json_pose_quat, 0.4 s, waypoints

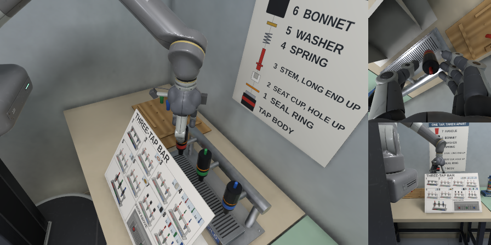R 627 -67 216, 2 6 -100, 36 93 6, 52, tips 0 -38 176, 30 36 178, 0 37 178, -30 36 178. Camera 473 -584 703, 22 73 -65, 97 -24 6
{"arm": {"position": [0.627, -0.067, 0.216], "rotation": [0.005, 0.184, 0.982, 0.031], "gripper": 0.052, "thumb": [0.000, -0.038, 0.176], "index": [0.030, 0.036, 0.178], "middle": [0.000, 0.037, 0.178], "ring": [-0.030, 0.036, 0.178]}}

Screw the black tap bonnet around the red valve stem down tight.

{"arm": {"position": [0.629, -0.066, 0.217], "rotation": [-0.009, -0.249, 0.968, 0.032]}}
